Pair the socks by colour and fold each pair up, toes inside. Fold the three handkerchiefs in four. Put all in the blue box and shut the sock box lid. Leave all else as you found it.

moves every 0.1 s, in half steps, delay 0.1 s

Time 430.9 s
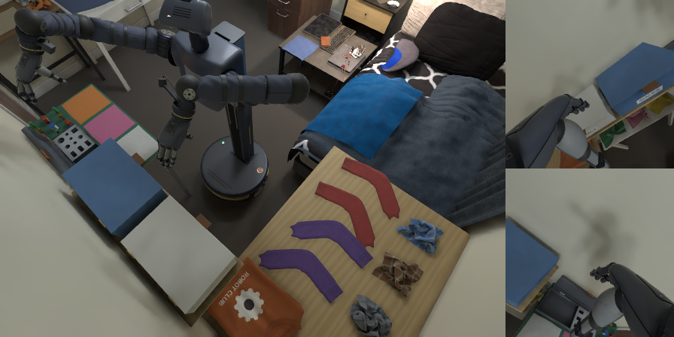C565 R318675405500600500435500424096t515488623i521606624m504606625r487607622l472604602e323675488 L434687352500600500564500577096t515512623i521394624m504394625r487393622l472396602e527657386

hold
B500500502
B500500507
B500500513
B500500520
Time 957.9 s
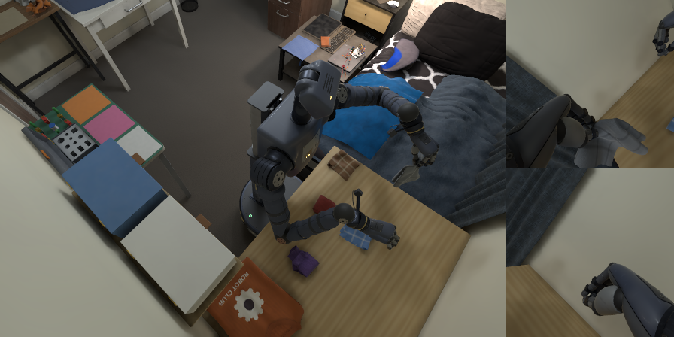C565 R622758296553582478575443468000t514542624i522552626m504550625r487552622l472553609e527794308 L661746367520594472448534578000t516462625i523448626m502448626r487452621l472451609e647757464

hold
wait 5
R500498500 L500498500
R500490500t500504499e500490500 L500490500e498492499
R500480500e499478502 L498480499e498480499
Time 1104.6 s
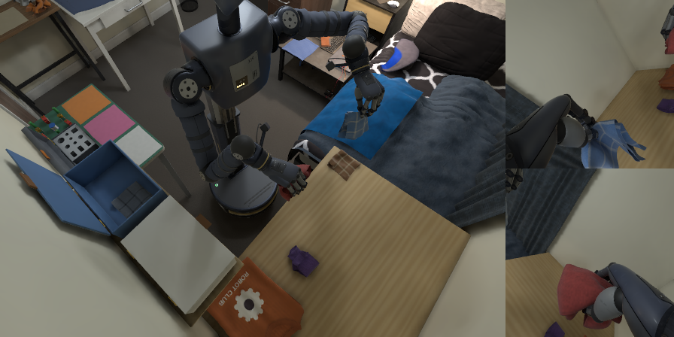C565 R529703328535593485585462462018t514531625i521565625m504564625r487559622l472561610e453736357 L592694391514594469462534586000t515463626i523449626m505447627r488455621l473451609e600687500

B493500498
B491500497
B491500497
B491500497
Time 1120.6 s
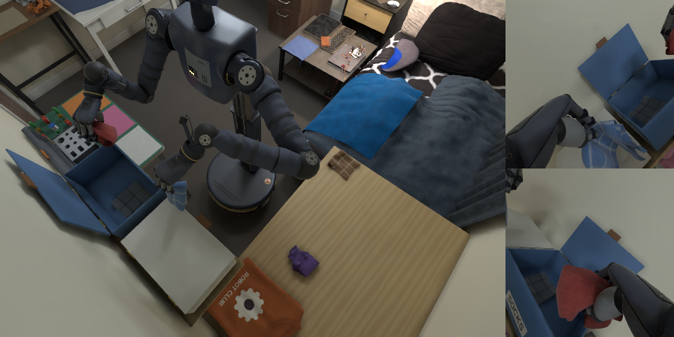C565 R354703376491593463478462410018t514532625i521565625m504564625r487559622l472561610e368736456 L427694326472594481578534553000t515463626i523449626m505448627r488456621l473451609e535687337

B500500482
B500500475
B500500481
B503500492
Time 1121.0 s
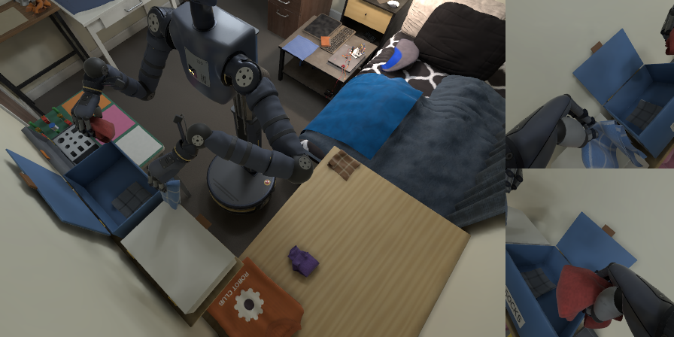C565 R350703382489593464473462411018t514532625i521565625m504564625r487559622l472561610e368736460 L421694328470594483580534549000t515463626i523449626m505448627r488456621l473451609e530687334

B511500500
B517500501
R498504490503500500500 B514500501
hold
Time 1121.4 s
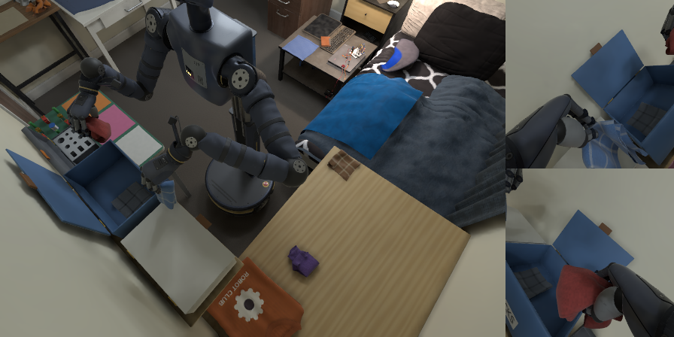C565 R347703380489593464473462412018t514532625i521565625m504564625r487559622l472561610e365736458 L417694325470594482581535548000t515463626i523449626m505448627r488456621l473451609e525687330

hold
R508492515
hold
hold
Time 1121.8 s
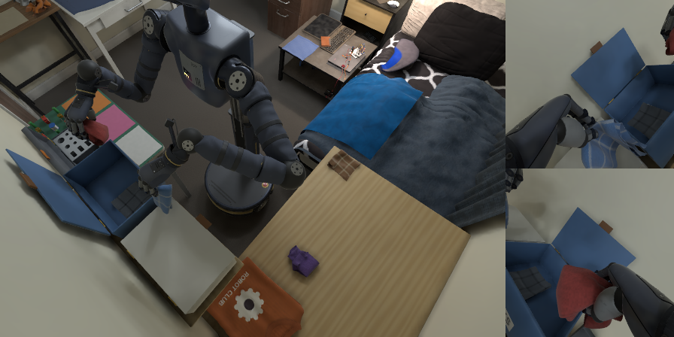C565 R346703379489593464473463411018t514532625i521565625m504564625r487559622l472561610e364735457 L416694325470594483581534548000t515463626i523449626m505448627r488456621l473451609e524687329

hold
hold
hold
hold
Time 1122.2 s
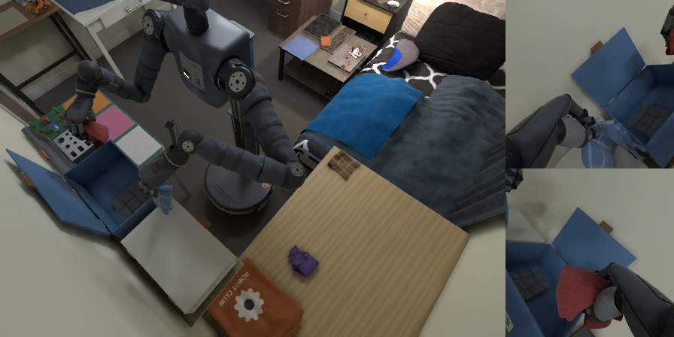C565 R345703378489593465473463411018t514532625i521565625m504564625r487559622l472561610e364735457 L416695323471594483581534548000t515463626i523449626m505448627r488456621l473451609e524687329

hold
hold
hold
hold
